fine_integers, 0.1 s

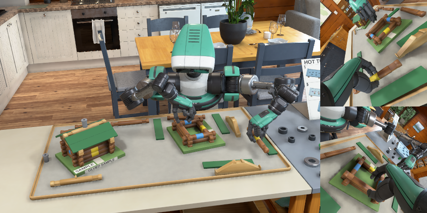R 583 -35 929, 2 -1 -100, -43 90 -1, 31, tips 15 24 125, 24 70 125, 6 70 126, -10 40 66, -22 39 60. L 640 278 876, 0 1 -100, -26 97 1, 15, tips 15 -32 124, 24 -62 125, 6 -62 126, -10 -43 56, -22 -42 51. Base. Camera 1932 46 1627, -90 -12 -42, -11 99 -4
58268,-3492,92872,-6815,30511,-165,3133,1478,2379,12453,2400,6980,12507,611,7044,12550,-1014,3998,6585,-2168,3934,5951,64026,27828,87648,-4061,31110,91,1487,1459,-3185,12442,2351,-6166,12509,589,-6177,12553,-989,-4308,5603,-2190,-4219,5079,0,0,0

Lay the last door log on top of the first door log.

58212,-3482,93419,-6810,30517,-167,3164,1492,2370,12455,2397,7023,12504,608,7052,12547,-1017,4006,6542,-2148,3947,5922,63969,27838,88290,-4060,31107,95,21,1639,-4983,11844,2196,-5355,12282,545,-5298,12160,-1006,-4292,5592,-2155,-4220,5069,-10,0,0
